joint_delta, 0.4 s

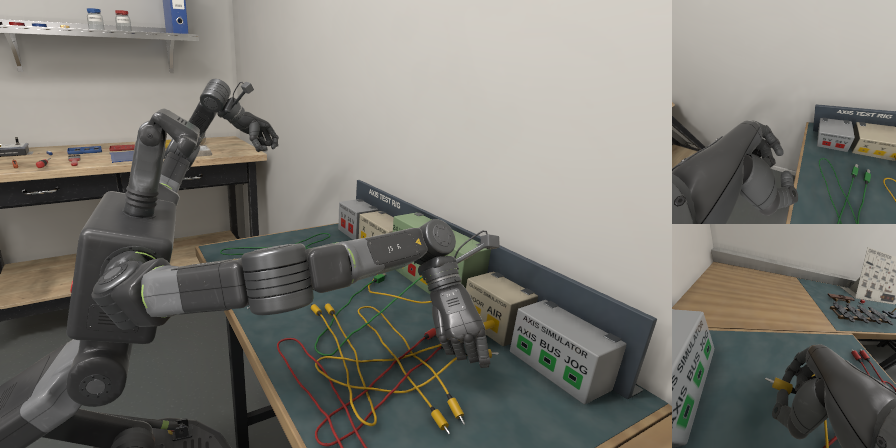R joints 132 41 -120 64 71 -95 133, 668 -478 50, 35 -12 -93, -33 -95 0, 2, tips 18 34 106, 19 58 108, 7 44 63, -10 42 57, -22 42 51. L joints 158 68 -84 113 92 -107 96, 437 312 273, 34 -35 -88, -72 -70 0, 13, tips 17 -27 106, 17 -67 108, 6 -44 74, -10 -40 66, -21 -39 59. Torso joints 119. Base. Camera 231 -990 531, 29 89 -35, 95 -30 2

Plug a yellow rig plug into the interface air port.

R543458520636535457561498t501507496i501492496m500500500r499501499l500500500 L499500499500499501500499t500500499i500500500m500500500r500500500l500500500 B500500500
